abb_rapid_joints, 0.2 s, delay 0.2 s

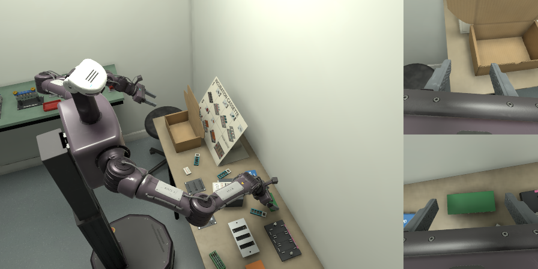R joints 67 46 -91 64 -33 -22 -69, 690 -366 918, 58 -13 -80, -22 -98 0, 106. L joints 105 124 -123 126 -31 1 -116, 409 399 1049, 72 -26 -64, -34 -94 0, 61. Torso joints 845. Base. Camera 42 -898 2236, 31 59 -75, 89 -46 0
T_ROB_R: MoveAbsJ [67.1,46.4,-90.7,64.4,-33.3,-22.3,-69.5], vmax, fine, tool0;
T_ROB_R: g_MoveTo 106.2;
T_ROB_L: MoveAbsJ [105.3,124.4,-123.5,125.8,-30.8,1.0,-115.9], vmax, fine, tool0;
T_ROB_L: g_MoveTo 61.1;
Set_torso [845.3];
Set_base [0.0,0.0,0.0];

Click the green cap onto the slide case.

T_ROB_R: MoveAbsJ [64.7,41.5,-91.6,56.2,-30.1,-19.6,-71.4], vmax, fine, tool0;
T_ROB_R: g_MoveTo 99.2;
T_ROB_L: MoveAbsJ [105.3,124.5,-123.4,125.9,-30.8,1.0,-115.9], vmax, fine, tool0;
Set_base [0.1,-0.2,0.0];
